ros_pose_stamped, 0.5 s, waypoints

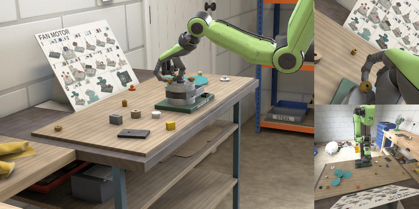R 559 -256 101, 0 0 -100, 94 -33 0, 3, tips 8 35 106, 28 60 109, 6 44 70, -10 42 62. Base. Camera 186 1241 491, 26 -92 -29, -96 -26 -4
pose: {position: {x: 0.5588, y: -0.2560, z: 0.1010}, orientation: {x: 0.815, y: 0.580, z: 0.002, w: 0.001}}
gripper: {position: 0.0026}
thumb: {thumb_x: 0.0080, thumb_y: 0.0345, thumb_z: 0.1063}
index: {index_x: 0.0283, index_y: 0.0599, index_z: 0.1088}
middle: {middle_x: 0.0063, middle_y: 0.0443, middle_z: 0.0697}
ring: {ring_x: -0.0102, ring_y: 0.0416, ring_z: 0.0620}
base: {forward: 0.0000, left: 0.0000, turn_left: 0.000}

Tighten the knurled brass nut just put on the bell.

pose: {position: {x: 0.5585, y: -0.2560, z: 0.0993}, orientation: {x: 0.815, y: 0.579, z: 0.001, w: 0.001}}
gripper: {position: 0.0000}
thumb: {thumb_x: 0.0190, thumb_y: 0.0364, thumb_z: 0.1049}
index: {index_x: 0.0193, index_y: 0.0566, index_z: 0.1063}
middle: {middle_x: 0.0063, middle_y: 0.0443, middle_z: 0.0690}
ring: {ring_x: -0.0102, ring_y: 0.0416, ring_z: 0.0621}
